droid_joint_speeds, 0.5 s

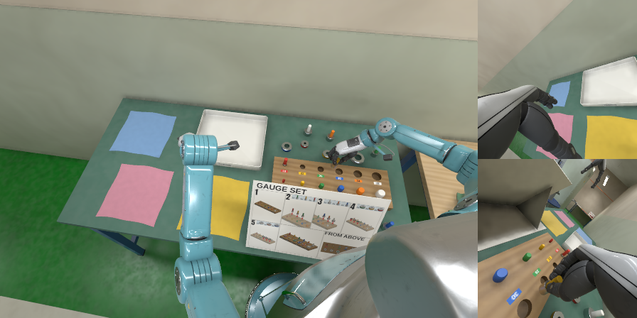R joints 7 62 -24 79 106 -52 -75, 380 -418 953, 2 5 -100, 57 82 6, 5, tips 15 36 124, 21 56 125, 4 56 124. L joints 50 1 -29 91 7 -101 29, 559 83 1191, 0 0 -100, -100 0 0, 96, tips 15 12 123, 21 -106 124, 4 -106 125. Torso joints 499. Base. Camera 159 185 1834, 44 -27 -86, -55 -83 -2

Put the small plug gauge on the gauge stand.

[0.48, -0.38, -0.28, -0.10, -0.49, 0.05, 0.49, 1.00, 0.000, 0.000, 0.000, 0.000, 0.000, 0.000, 0.000, 0.000, 0.000, 0.00, 0.00, 0.00, 0.00, 0.00, 0.00, 0.00, 0.00, 0.000, 0.000, 0.000, 0.000, 0.000, 0.000, 0.000, 0.000, 0.000, 0.000, 0.000, 0.000, 0.000]
